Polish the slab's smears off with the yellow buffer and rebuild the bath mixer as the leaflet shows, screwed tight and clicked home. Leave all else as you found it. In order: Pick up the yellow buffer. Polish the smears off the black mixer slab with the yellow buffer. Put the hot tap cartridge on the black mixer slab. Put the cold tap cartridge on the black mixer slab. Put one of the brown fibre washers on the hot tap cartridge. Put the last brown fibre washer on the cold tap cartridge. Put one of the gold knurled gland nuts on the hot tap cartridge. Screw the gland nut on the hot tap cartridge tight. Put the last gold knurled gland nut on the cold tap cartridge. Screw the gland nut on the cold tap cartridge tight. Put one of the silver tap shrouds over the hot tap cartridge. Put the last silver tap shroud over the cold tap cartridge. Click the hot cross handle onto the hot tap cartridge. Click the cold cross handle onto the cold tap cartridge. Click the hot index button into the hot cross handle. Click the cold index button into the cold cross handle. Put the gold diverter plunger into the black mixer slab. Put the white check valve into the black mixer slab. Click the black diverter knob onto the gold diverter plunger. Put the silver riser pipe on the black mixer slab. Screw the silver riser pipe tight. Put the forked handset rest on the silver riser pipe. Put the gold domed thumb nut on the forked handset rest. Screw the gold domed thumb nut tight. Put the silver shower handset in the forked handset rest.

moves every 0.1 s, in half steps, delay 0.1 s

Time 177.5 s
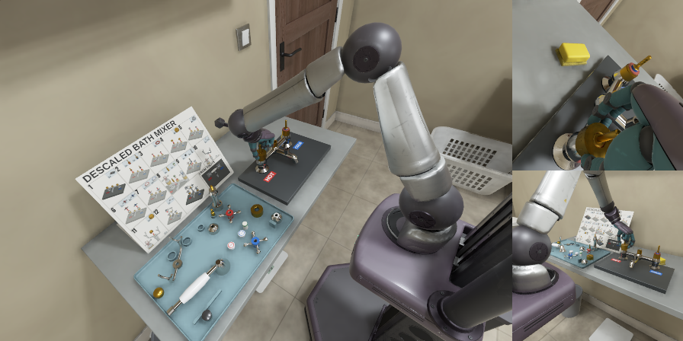C545 R488645417500600501542500591033t513524624i524569625m507573626r490543556l478542551e548543364

R508498496t499500500i500500501m500499500
Rt499498500i500502500m500502500
Rt500496500i500503500m500503500
R504500498500504500500t500491500i499507499m500507499r500499502l500499501
Rt501493500i499507499m500505499r500497503l501498505
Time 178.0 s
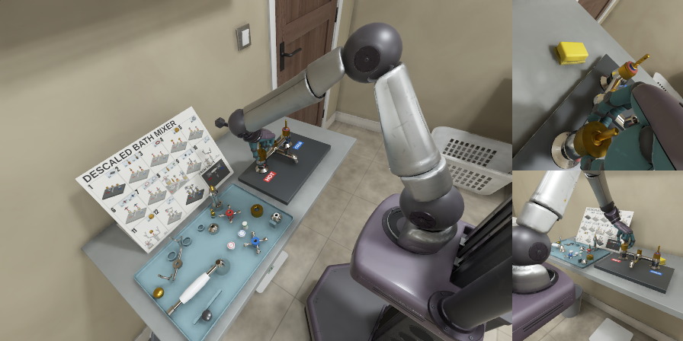C545 R488645417500600500543500590039t513521624i525573626m507576626r490543556l478542551e547543364

Rt502496500m499501499r500498506l500499503
Ri500501500r500499504l501498505
R504498501500480500500i500499500m499498500l500499504
R504500501500444500500t500501500r500500502
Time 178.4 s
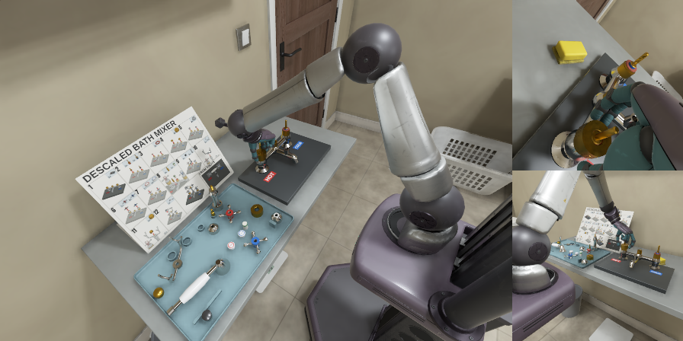C545 R488645416500600500545500590050t514515624i524580625m506580625r490540561l478540555e547543364

R504498501500410500500m500499500r500500502l500500502e563466493
R506498499500390500500r500500502
R504498498500384500500t500505500i500495500m500495500r500500503l501500501
R502500497500382500500
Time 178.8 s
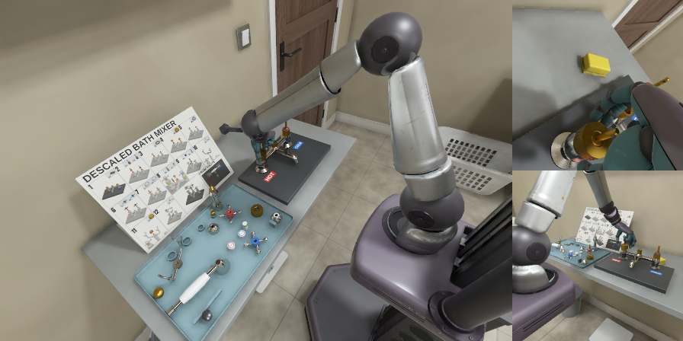C545 R489645417500600500504500600049t515515624i524579625m506579625r490540564l478539559e555539363

R502498497502404501500i500496500m500495500
R503496500502440501500t500503500i500496500m500495500
Rt500503501i500496501m501500500
Rt500503500i500501500
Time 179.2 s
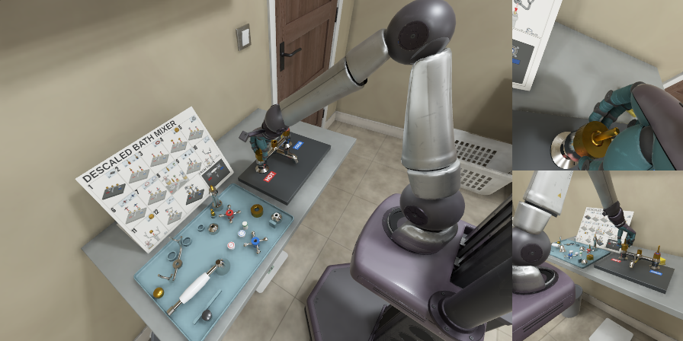C545 R489645417501600501449500586039t515520624i524574625m506573626r490540566l479539559e565536364

R501498498499498502500t500504500i499498500m500496499
Rt501516496i499492498m499489497r500500498l500500498
Rt503527492i499485497m499484495r500500497
Rt503529490i499485496m499484494r500500497l501500497
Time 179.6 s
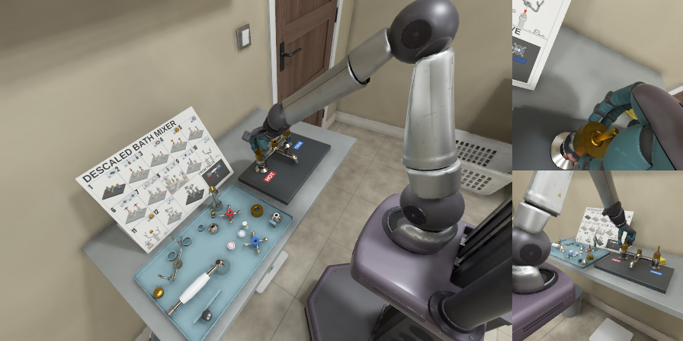C545 R489645417500600500446500584036t515522624i523573625m506573625r490540565l479539559e566536364

R501498498500504500500t503530490i498484496m500482494r500500497
R501498498500526500500r500500497l501500498
R501498498500552500500r500500497l500500498e469506491
R501500498500570500500t504530490r500500497l500500498
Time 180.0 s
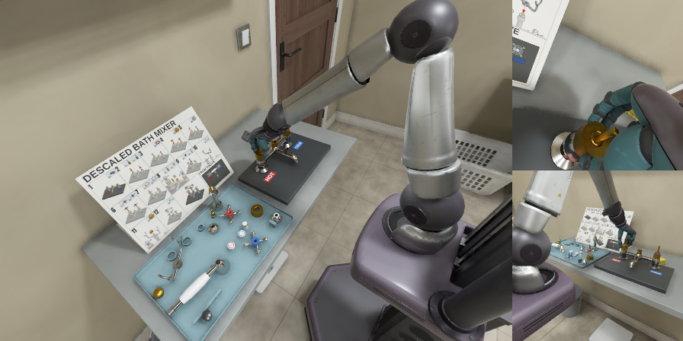C545 R489645417500600500450500586034t514523624i524571625m507572625r490540562l479539556e566536364

R503500500500574500500
R506500499500556500500t512530490m498481493r500501497l500501498
Rt516530490m497480493
hold
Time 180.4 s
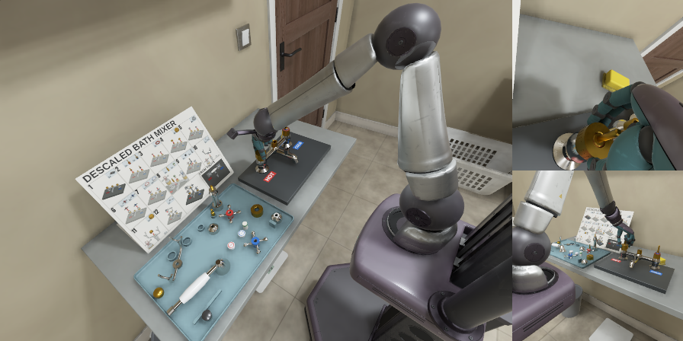C545 R488645416499600500485500599033t506524623i525569625m508573626r491540558l479540553e559537362

R510500500t514530490r499501499l500501499
hold
Rt516529490m498478492r499501499l500501499
R510498500498502499500t508515497i498494499m499489497
R510498500498496499500t499500500i500499500m500499500r501499500l500499501
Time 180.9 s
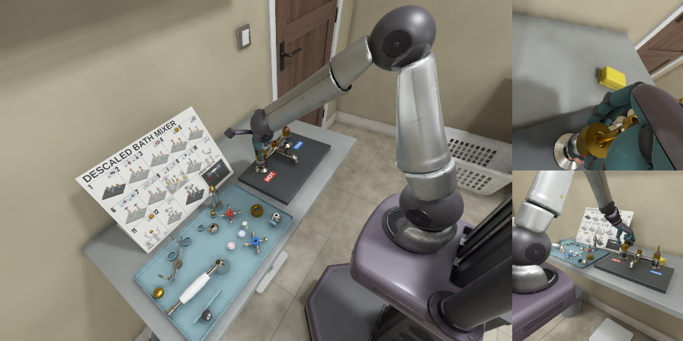C545 R488645416499600501489499599032t509524624i525569625m507574626r490542556l478542551e558537362

R510500500498494499500t499498500i500502500m500502500r501499501l500499501
R509500502t499496500i500504500m500504500
R507500501500498500500t501490500i499509500m500508499r500500502l501500502
Rt504491500i499509500m499506499r500500504l500500502
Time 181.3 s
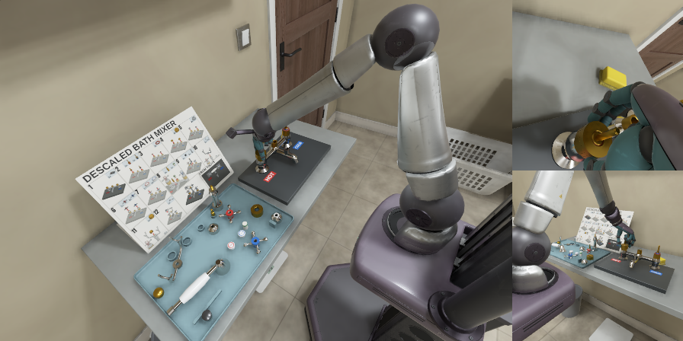C545 R489645416500600500486500599040t509521624i525574625m507578626r491541557l478541552e559537362

Rt505495500i499505499m499501499l501498503
Ri499501500m499498500r499500506l501498503
R502494501t502501500l501498503
R502468501m500499500r500500504l500500502
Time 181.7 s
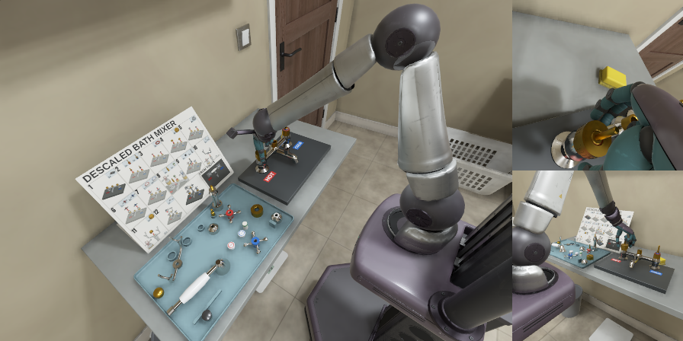C545 R489645416500600500486500599052t513514624i524580625m506581625r490540563l479539556e559537362

R502438497t501499501r500500502l500500502
R500404480500496500500
R499388456500492500500l500500501
R497404419500478500500l500501501
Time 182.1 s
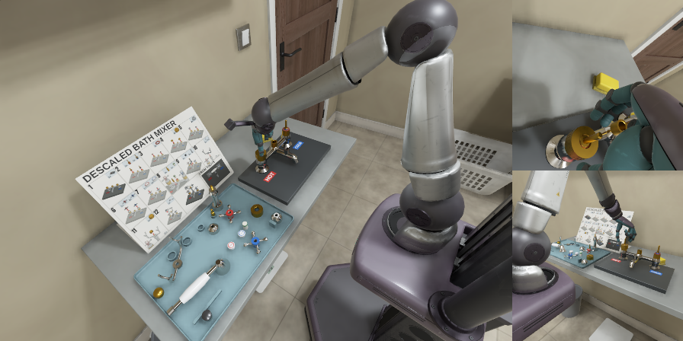C545 R489634415500600500485500599052t514513625i524580625m506580625r490540566l479538559e563535359

R495438385500468500500
R494484364500460500500
R494520358500460500500
R494552364498462499500
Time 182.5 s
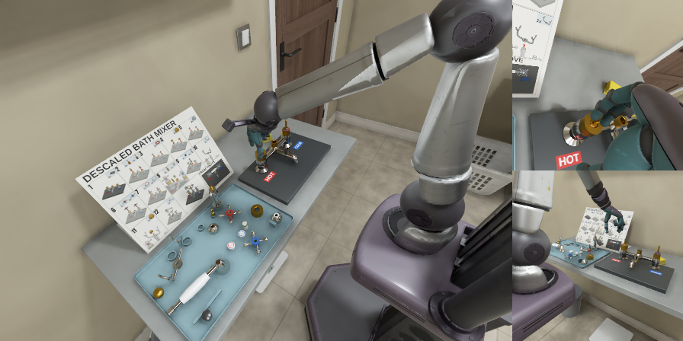C545 R487625396499600501467499594052t514513625i524580625m506580625r490540566l478539559e572529348

R494576374498464499500
R495590382498466499500e473506509
R498594395500470500500e458512518
R499586423500478500500
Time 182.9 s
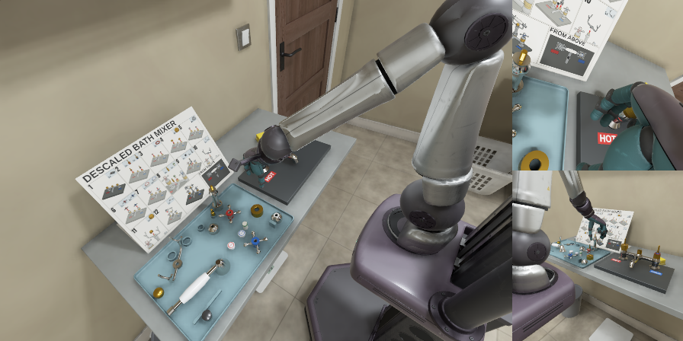C545 R486637375500600501448500585052t514513625i524580625m506580625r490540566l478539559e571529345

R500572457
R501548483
hold
hold
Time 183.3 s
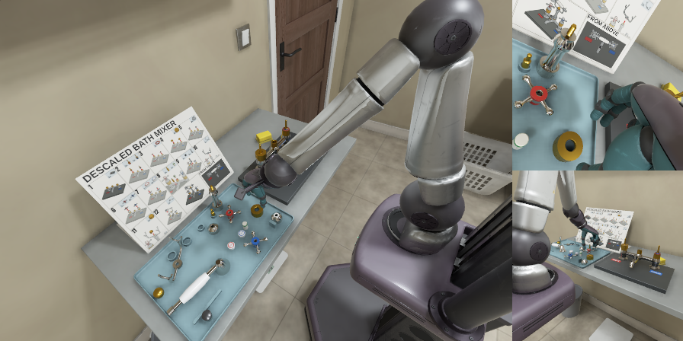C545 R486649367500600501442500581052t514513625i524580625m506580625r490540566l478539559e564531348

hold
R503498500
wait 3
R503498502
hold
hold
R500524503
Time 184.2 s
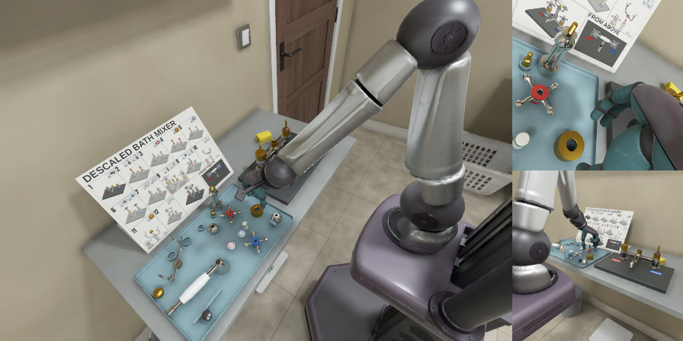C545 R486649367500600501442500581052t514513625i524580625m506580625r490540566l478539559e563532349

R498550503
R498572503
R499574502499500502500
R502560501
